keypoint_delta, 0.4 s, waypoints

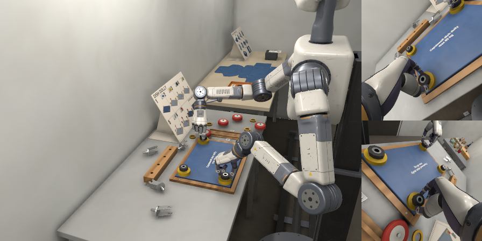R 85 789 1419, 0 100 1, -6 1 -100, 21, tips 13 21 124, 16 70 125, 7 43 73, -10 41 65, -21 39 58. L 158 790 1082, 0 100 -1, 88 0 -47, 20, tips 15 -22 124, 16 -70 125, 6 -44 72, -10 -41 64, -21 -39 58. Base. Camera 847, -2 44 90, 100 4 0

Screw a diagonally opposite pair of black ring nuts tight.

R500499501519501472486501524t505520496i501485497m500500496r500500496l501500497 L500499500471500495531500505t502482496i502516496m500500496r500500497l500499496 B500500500
